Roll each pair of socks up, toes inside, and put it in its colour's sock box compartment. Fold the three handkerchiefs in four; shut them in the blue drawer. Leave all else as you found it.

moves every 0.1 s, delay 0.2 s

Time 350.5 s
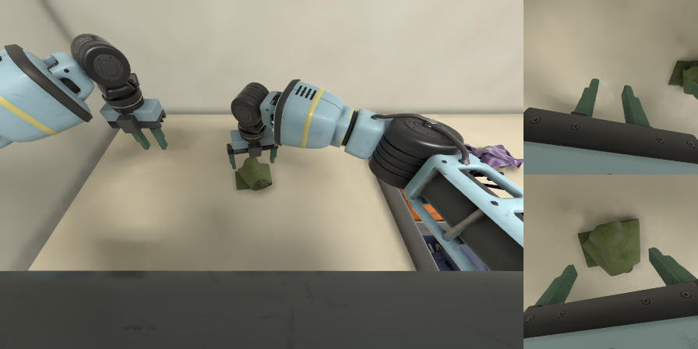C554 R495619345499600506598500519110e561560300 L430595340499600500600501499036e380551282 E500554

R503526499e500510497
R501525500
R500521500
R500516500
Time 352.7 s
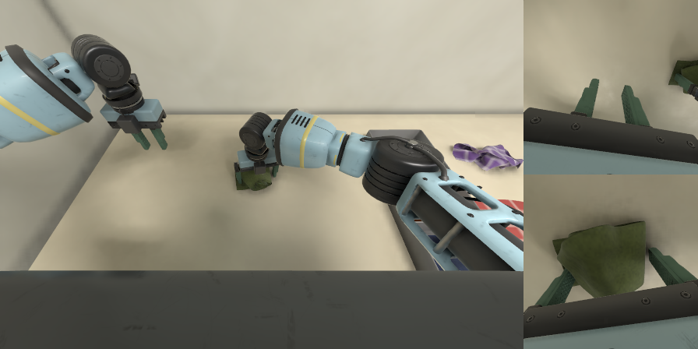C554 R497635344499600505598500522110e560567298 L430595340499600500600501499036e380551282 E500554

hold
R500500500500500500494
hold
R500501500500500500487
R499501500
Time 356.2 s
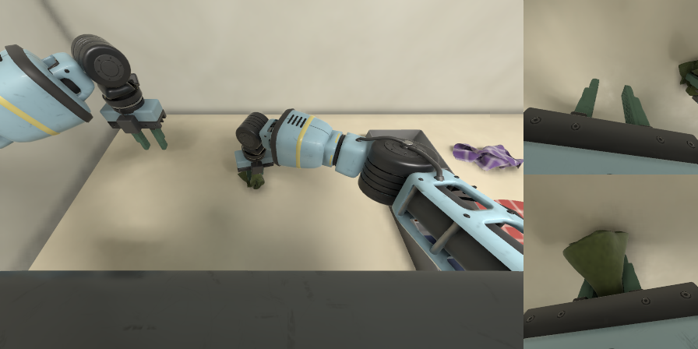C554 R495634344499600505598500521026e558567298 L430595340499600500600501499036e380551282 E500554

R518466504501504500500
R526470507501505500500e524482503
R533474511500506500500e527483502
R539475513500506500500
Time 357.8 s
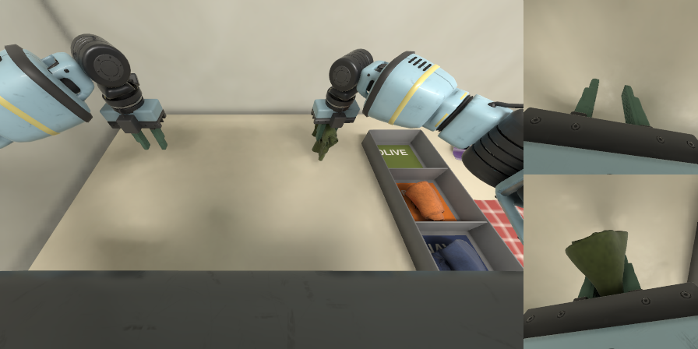C554 R553606362500600507600500504025e596552294 L429595340499600500600501499036e380551282 E500554

hold
hold
hold
hold
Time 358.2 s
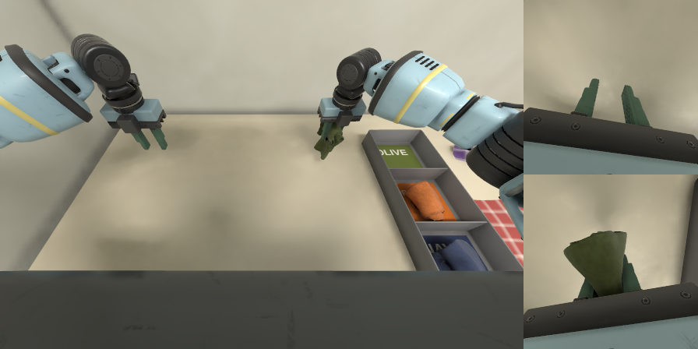C554 R555606363500600507600500504025e597552294 L430595340499600500600501499036e380551282 E500554

hold
hold
hold
B500499500
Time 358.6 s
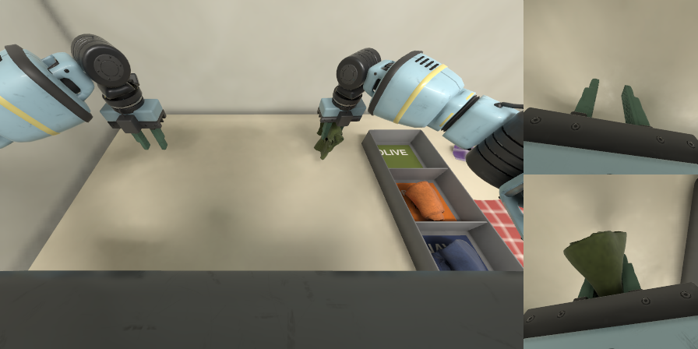C554 R555606363500600507600500504025e597552294 L430595340499600500600501499036e380551282 E500554

B500496500
B500492500
B500488500
B500483500
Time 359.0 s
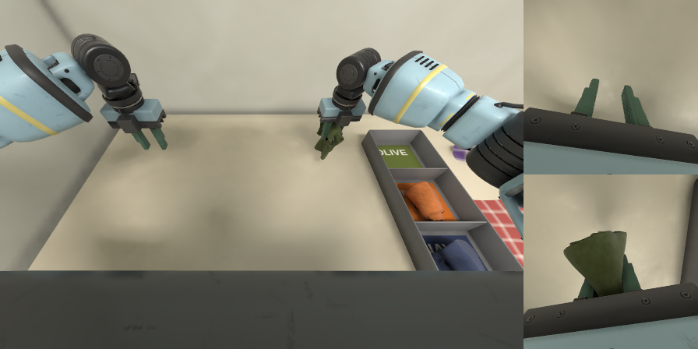C554 R555606363500600507600500504025e598552294 L430595340499600500600501499036e381551282 E500554

B500479500
B500476500
B499472500
B499469500
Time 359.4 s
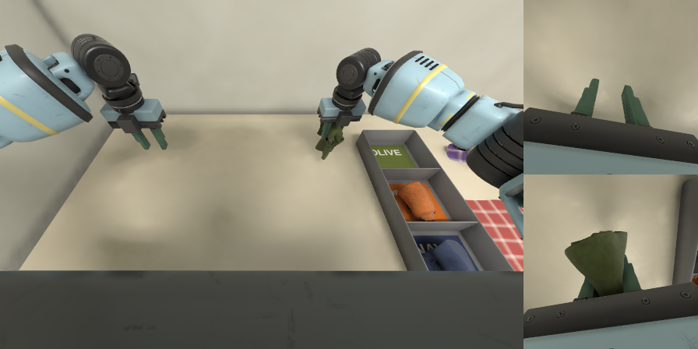C554 R555606363500600507600500504025e597552294 L430595340499600500600501499036e380551282 E500554

B500467500
B500465500
B499464500
B499462499
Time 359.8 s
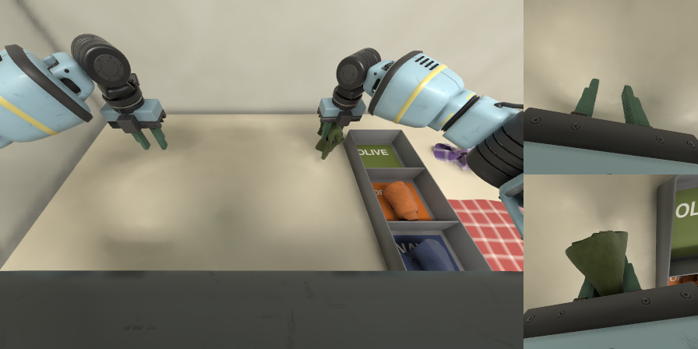C554 R555606363500600507600500504025e599552294 L429595340499600500600501499036e382551282 E500554

B500462499
B500461500
B500462500
B499463500
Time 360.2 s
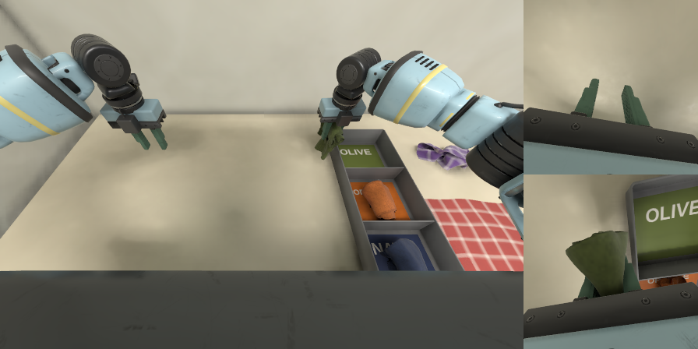C554 R555606363500600507600500504025e599552294 L429595340499600500600501499036e382551282 E500554

B499466500
B500468500
B500470500
B500472500
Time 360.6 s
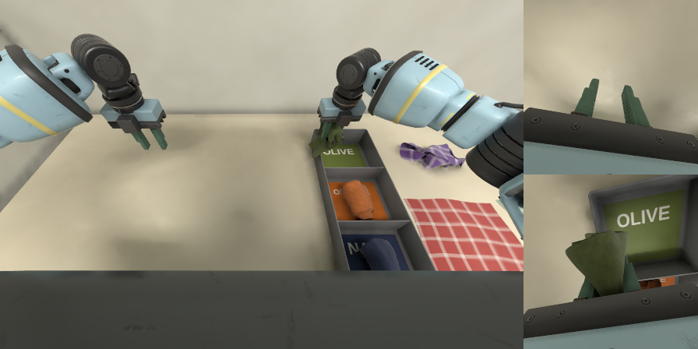C554 R555606363500600507600500504025e598552294 L429595340499600500600501499036e381551282 E500554

B500476500
B500480500
B499484500
B499488500
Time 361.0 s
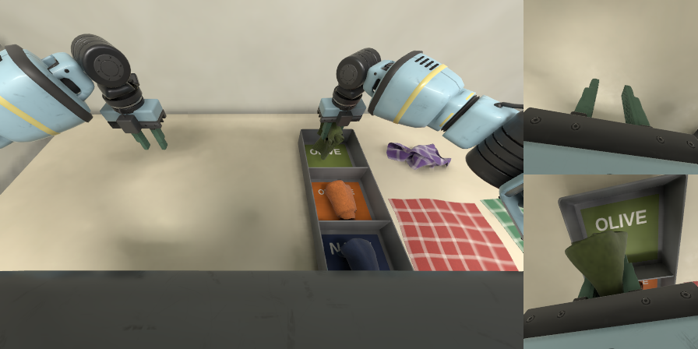C554 R555606363500600507600500504025e597552294 L429595340499600500600501499036e380551282 E500554

B500492500
hold
hold
hold
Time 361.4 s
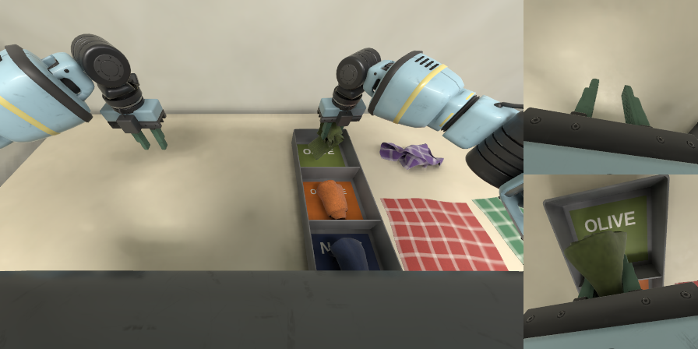C554 R555606363500600507600500504025e596552294 L429595340499600500600501499036e379551282 E500554

hold
hold
hold
hold
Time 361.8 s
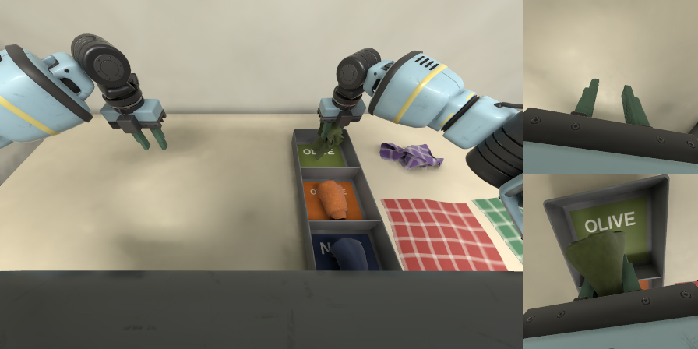C554 R555606363500600507600500504025e597552294 L430595340499600500600501499036e380551282 E500554

hold
hold
hold
hold
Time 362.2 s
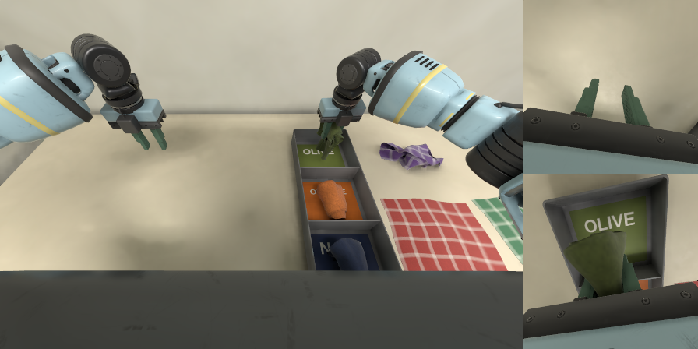C554 R555606363500600507600500504025e597552294 L430595340499600500600501499036e380551282 E500554

hold
hold
hold
hold
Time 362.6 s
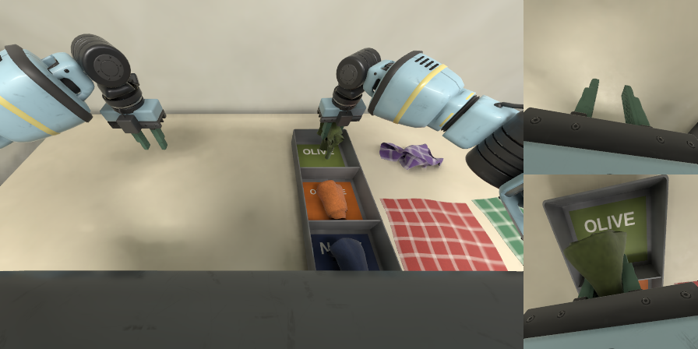C554 R555606363500600507600500504025e597552294 L430595340499600500600501499036e380551282 E500554

hold
hold
hold
hold
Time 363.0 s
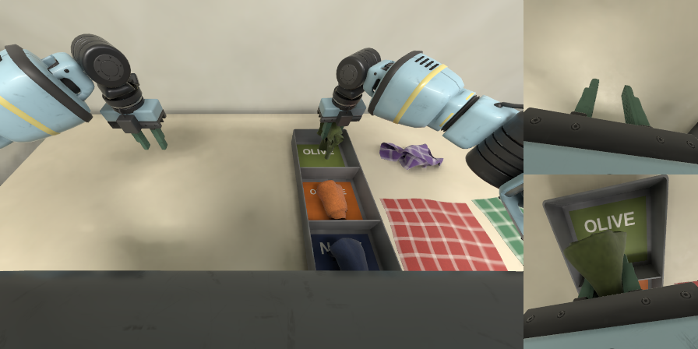C554 R555606363500600507600500504025e597552294 L430595340499600500600501499036e380551282 E500554

hold
hold
hold
hold
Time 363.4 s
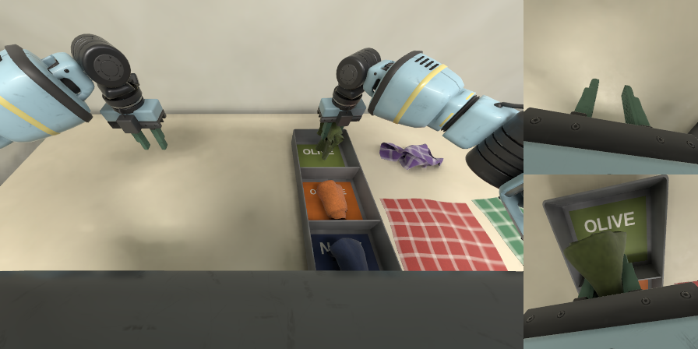C554 R555606363500600507600500504025e597552294 L430595340499600500600501499036e380551282 E500554

hold
hold
hold
hold
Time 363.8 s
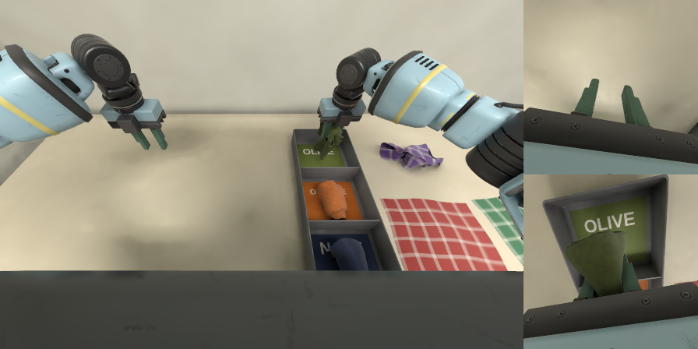C554 R555606363500600507600500504025e597552294 L430595340499600500600501499036e380551282 E500554

hold
hold
hold
hold
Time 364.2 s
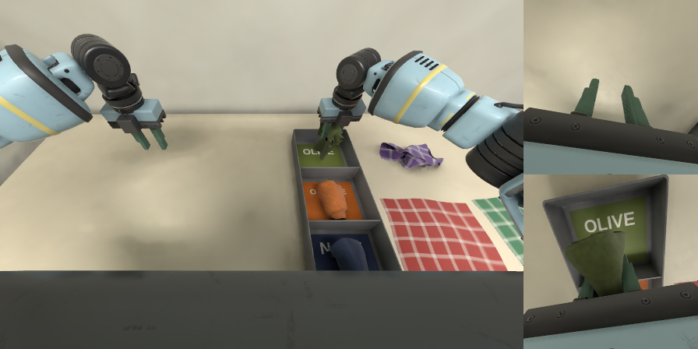C554 R555606363500600507600500504025e597552294 L430595340499600500600501499036e380551282 E500554

hold
hold
hold
hold
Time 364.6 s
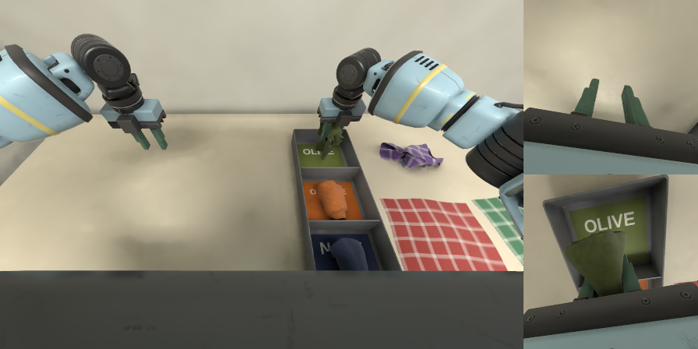C554 R555606363500600507600500504025e597552294 L430595340499600500600501499036e380551282 E500554

hold
hold
hold
hold
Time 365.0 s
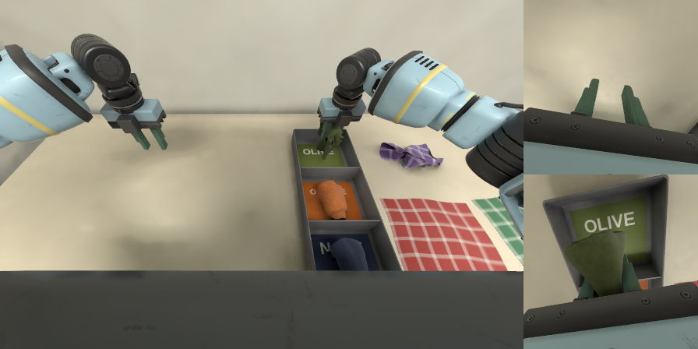C554 R555606363500600507600500504025e597552294 L430595340499600500600501499036e380551282 E500554

hold
hold
hold
hold
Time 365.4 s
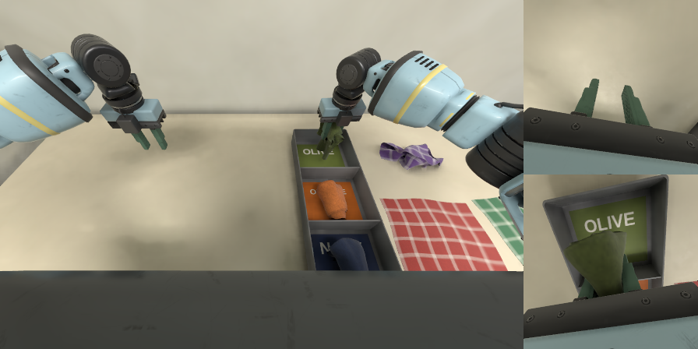C554 R555606363500600507600500504025e597552294 L430595340499600500600501499036e380551282 E500554

hold
hold
hold
R496504500
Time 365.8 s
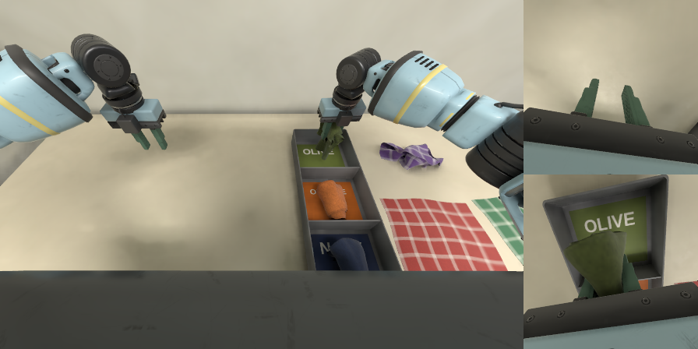C554 R555606363500600507600500504025e597552294 L430595340499600500600501499036e380551282 E500554

R491509499500501500500
R488514499
R488517499501501500500
R490519499501502500500
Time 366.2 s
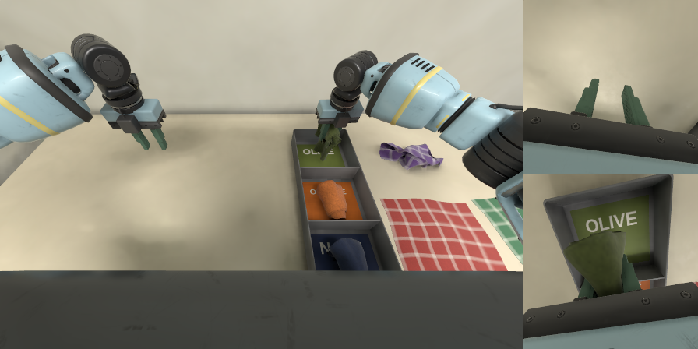C554 R553608363500600507600500503025e596553294 L429595340499600500600501499036e380551282 E500554

R493518499
R497516500501501501500
R501516499501501502500
R507515500500501503500
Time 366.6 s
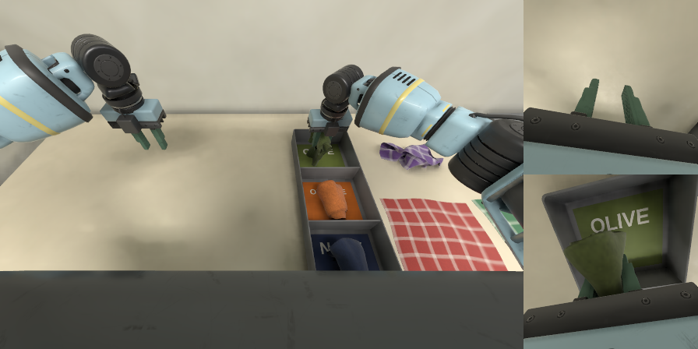C554 R549615363500600508600500502025e593557295 L430595340499600500600501499036e380551282 E500554

R512515500500500503500
R516514500500500503500
R518514500500500503500
R519512500
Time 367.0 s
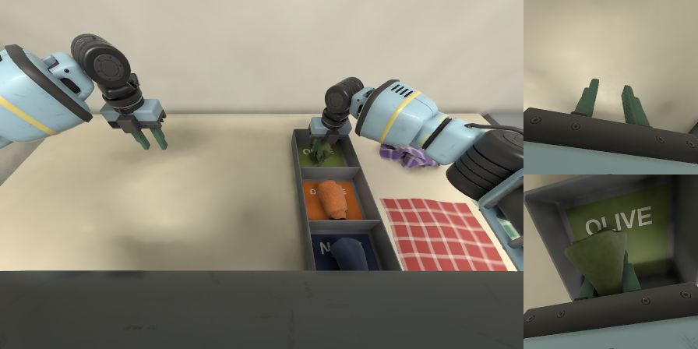C554 R552623363496600509600504501025e596561292 L430595340499600500600501499036e380551282 E500554

R518510500500500502500
R518510500e509501495
R518509500
R516506500
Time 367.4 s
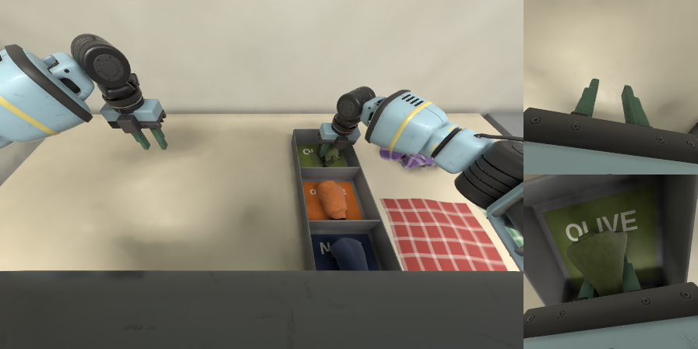C554 R559627362493599508600507501025e599563290 L430595340499600500600501499036e380551282 E500554

R511504500
hold
R502500500
hold
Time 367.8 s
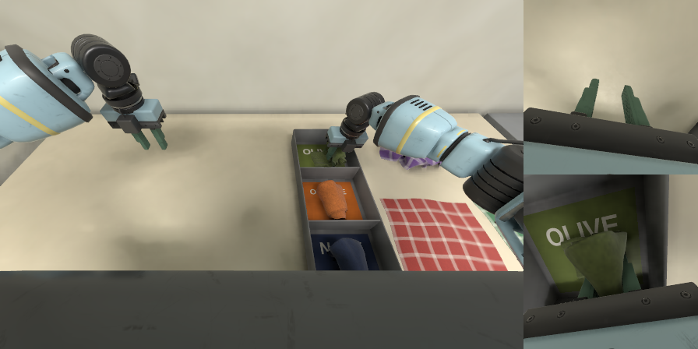C554 R566630362493599509600507501025e602564288 L429595340499600500600501499036e380551282 E500554

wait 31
R499501500500500498500
R498501500500500495500
R496501500500500492500
R495500500501500490500
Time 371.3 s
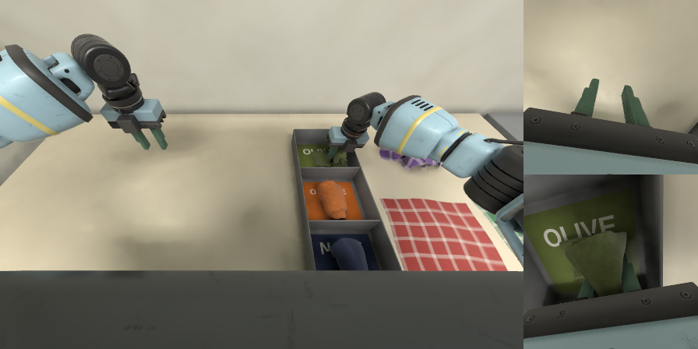C554 R566631362495600508600505501025e601564289 L429595340499600500600501499036e380551282 E500554

R494500500501500489500
R495501500500500488500
R495501500500500488500
R494501501500500489500
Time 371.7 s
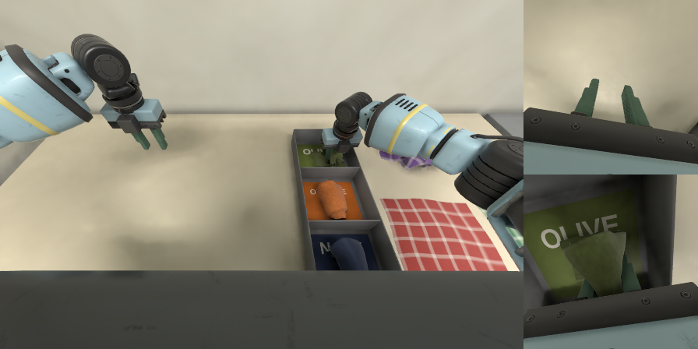C554 R564631362510599509600490501025e596563292 L430595340499600500600501499036e380551282 E500554

R495501501500500489500
R495500500500500489500
R496500500501500491500
R497500500501500493500
